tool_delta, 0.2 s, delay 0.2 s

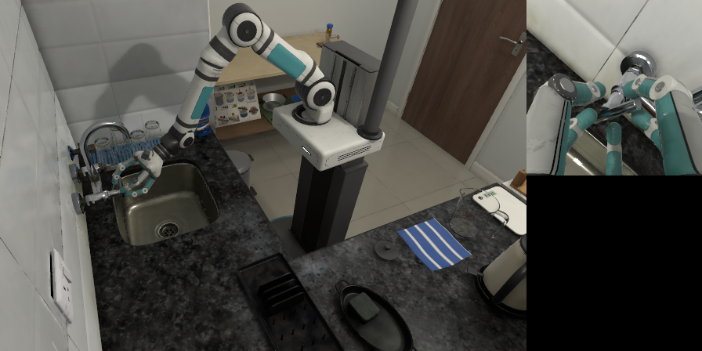R -417 786 828, -68 39 -62, -52 34 78, 42, tips 0 -29 147, 28 -9 147, 17 23 146, -18 24 147, -28 -9 147. Base. Camera 1804, 3 66 75, 100 -5 0

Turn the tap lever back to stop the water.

R500499472500500500502t500498500i501499500m501501500r499501500l500500500
